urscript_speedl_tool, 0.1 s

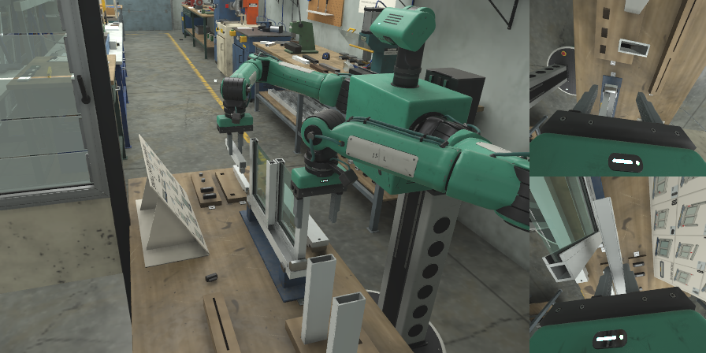R -87 524 1265, 0 100 1, -96 0 -29, 21. L 123 476 765, 0 100 1, -95 0 -30, 72. Base. Camera 1577, 1 44 90, 100 -2 0

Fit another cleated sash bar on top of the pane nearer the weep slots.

speedl(in_tool([0.194, 0.001, -0.131, 0.00, 0.00, 0.00]), a=5) # right
rq_move(228) # right
speedl(in_tool([0.197, 0.041, 0.054, 0.00, 0.00, 0.00]), a=5) # left
rq_move(88) # left
set_base([0.000, 0.000, 0.00])
